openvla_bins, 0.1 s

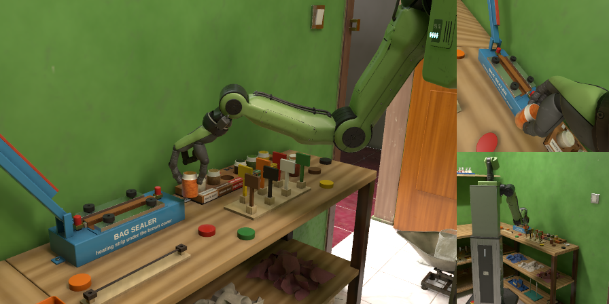R -96 65 1105, -2 96 27, -96 -9 25, 33, tips 15 21 124, 24 69 125, 6 69 125, -10 41 58. Base. Camera 1320, 1 -95 -30

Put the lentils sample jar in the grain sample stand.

123 121 141 128 136 133 48 128 128 128 128 128 128 128 128 128 128 128 128 128 128 128
